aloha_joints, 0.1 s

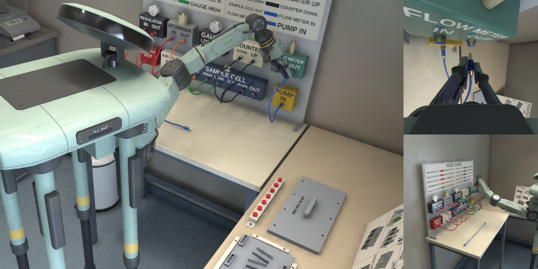R joints -33 104 64 56 -100 -83 -50, 938 -56 269, 43 -45 -79, 22 -79 57, 12. Torso joints 616. Base. Camera -461 -924 984, 62 57 -54, 71 -70 8
[-0.568, 1.816, 1.114, 0.975, -1.742, -1.450, -0.867, 0.10, 0.616, 0.000, 0.000, 0.000]

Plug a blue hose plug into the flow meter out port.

[-0.567, 1.811, 1.109, 0.970, -1.744, -1.446, -0.853, 0.00, 0.616, 0.000, 0.000, 0.000]
